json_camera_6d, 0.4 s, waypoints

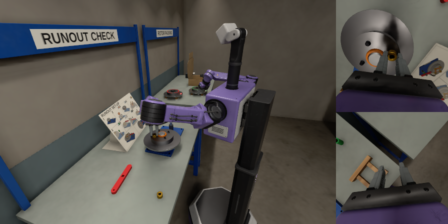R 303 -181 1532, -21 61 77, 86 -26 44, 40. L -87 137 1055, 5 90 43, -100 2 6, 25. Base. Camera 1551, -4 -90 -43
{"right": {"position": [0.303, -0.181, 1.532], "rotation": [-0.471, -0.750, 0.466, 0.858, -0.264, 0.441], "gripper": 0.040}, "left": {"position": [-0.087, 0.137, 1.055], "rotation": [-0.048, 0.435, -0.899, -0.998, 0.020, 0.063], "gripper": 0.025}, "base": [0.000, 0.000, 0.000]}

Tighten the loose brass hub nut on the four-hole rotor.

{"right": {"position": [0.302, -0.181, 1.532], "rotation": [-0.471, -0.749, 0.466, 0.857, -0.265, 0.441], "gripper": 0.041}, "left": {"position": [-0.089, 0.137, 1.055], "rotation": [-0.777, 0.303, -0.552, -0.628, -0.309, 0.714], "gripper": 0.017}, "base": [0.000, 0.000, 0.000]}
